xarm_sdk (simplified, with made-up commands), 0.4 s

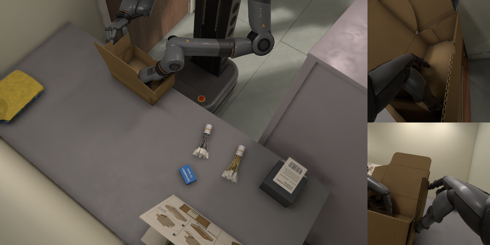R 477 -129 102, 65 49 -58, 71 -11 70, 71, tips 17 -13 122, 29 104 124, 6 44 75, -13 40 67. L 497 50 15, 1 -2 -100, -61 79 -2, 69, tips 17 13 121, 29 -101 125, 6 -44 75, -13 -40 67. Base. Camera 1023 600 1146, -37 -26 -89, -59 81 1
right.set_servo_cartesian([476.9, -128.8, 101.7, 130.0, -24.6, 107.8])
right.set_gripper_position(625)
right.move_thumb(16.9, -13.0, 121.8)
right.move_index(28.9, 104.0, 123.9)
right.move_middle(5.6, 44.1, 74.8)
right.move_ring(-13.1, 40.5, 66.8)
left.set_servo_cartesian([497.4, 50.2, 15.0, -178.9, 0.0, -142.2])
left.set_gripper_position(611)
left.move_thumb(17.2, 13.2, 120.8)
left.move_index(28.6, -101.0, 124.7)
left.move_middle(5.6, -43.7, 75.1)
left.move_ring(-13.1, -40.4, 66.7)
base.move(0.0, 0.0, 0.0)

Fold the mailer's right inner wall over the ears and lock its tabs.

right.set_servo_cartesian([479.2, -115.2, 100.2, 137.6, -14.1, 110.2])
right.set_gripper_position(624)
right.move_thumb(17.4, -12.4, 122.1)
right.move_index(28.8, 105.7, 123.2)
right.move_middle(5.6, 44.2, 74.5)
right.move_ring(-13.1, 40.5, 66.7)
left.set_servo_cartesian([495.7, 53.6, 1.7, -179.7, 0.0, -141.8])
left.set_gripper_position(483)
left.move_thumb(17.8, 8.0, 122.2)
left.move_index(27.6, -89.6, 126.8)
left.move_middle(5.6, -43.7, 75.2)
left.move_ring(-13.1, -40.3, 67.1)
